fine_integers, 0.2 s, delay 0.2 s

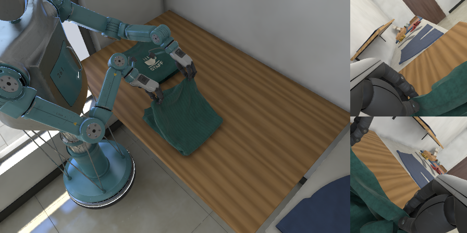R 473 -42 996, 19 -10 -98, 87 -43 22, 1, tips 16 44 122, 19 60 125, 4 61 124. L 610 91 990, 22 -16 -96, -77 57 -27, 0, tips 16 -44 122, 22 -57 126, 5 -53 124. Base. Camera 612 -790 1888, -5 59 -80, 100 1 -6
47254,-4211,99567,25062,15524,1654,114,1561,4425,12246,1934,6002,12499,441,6077,12355,61026,9124,98988,-13475,26710,-3712,0,1576,-4394,12250,2240,-5697,12570,476,-5263,12408,0,0,0

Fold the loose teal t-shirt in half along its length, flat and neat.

44935,-1626,95438,25566,15815,1273,0,1927,6866,10938,1970,3992,11653,402,5421,12082,58527,11670,94935,-13741,27192,-2524,20,1898,-6936,10938,1935,-3533,11524,454,-4532,12013,1,-7,1
